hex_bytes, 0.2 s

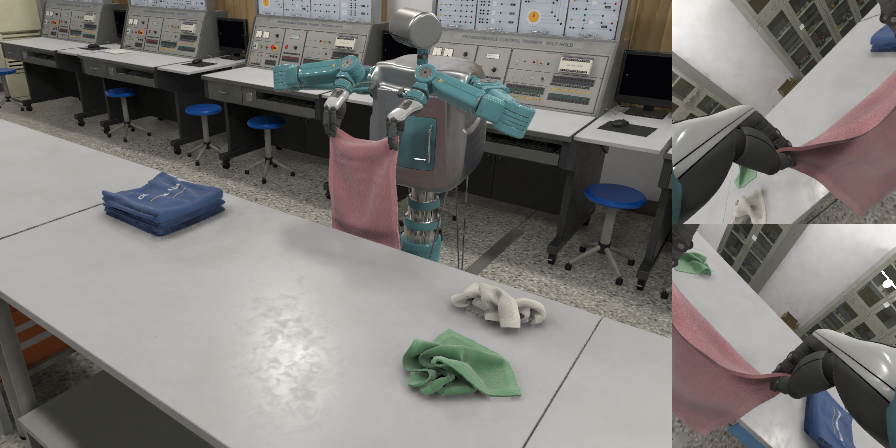R -12 500 1754, -10 98 -14, -53 -17 -83, 0, tips 15 38 125, 22 50 125, 6 50 125. L 167 501 1616, -11 99 -13, 64 17 75, 0, tips 14 -39 125, 21 -47 125, 6 -47 124. Base. Camera 1598, 0 42 91, 100 0 0

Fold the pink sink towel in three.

7FC8198EF7D980081AFFF8008008008008008008008008007FD7E58ED837809817FED800800800800800800800800800800800800
